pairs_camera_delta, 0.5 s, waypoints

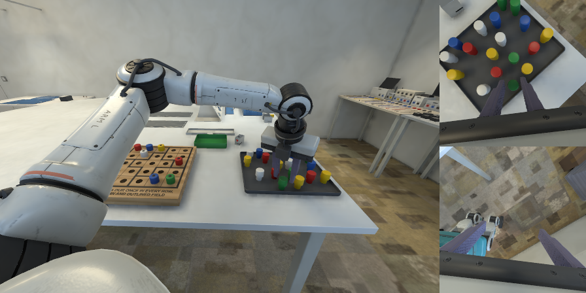R 422 157 -83, 0 89 46, 71 33 -62, 128. L 204 90 512, 20 71 68, 80 28 -53, 38. Base. Head 45 28. Camera 375, 0 -89 -46

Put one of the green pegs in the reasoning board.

R: position x=+0 y=+0 z=+0 | L: position x=+0 y=+13 z=+7 rotation rx=+0.0 ry=+0.0 rz=-0.1 grip=-21 | base forward=+0 left=+0 turn_left=+0.0
